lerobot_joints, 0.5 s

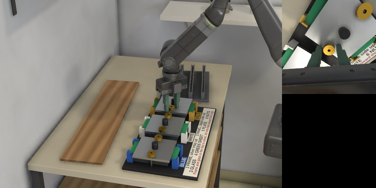R joints -14 44 93 0 43 -127, 533 52 69, 0 0 -100, -63 -78 0, 34. Torso joints 469. Base. Camera 17 1526 948, 35 -81 -47, -92 -39 -2
{"j1.pos": -14.0, "j2.pos": 44.2, "j3.pos": 93.2, "j4.pos": 0.2, "j5.pos": 42.7, "j6.pos": -127.3, "grip.pos": 31, "t1.pos": 469.0, "forward.pos": 0.0, "left.pos": 0.0, "turn_left.pos": 0.0}

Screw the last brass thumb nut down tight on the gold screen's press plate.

{"j1.pos": -14.1, "j2.pos": 44.2, "j3.pos": 93.3, "j4.pos": -0.1, "j5.pos": 42.8, "j6.pos": -166.9, "grip.pos": 0, "t1.pos": 469.0, "forward.pos": 0.0, "left.pos": 0.0, "turn_left.pos": 0.0}
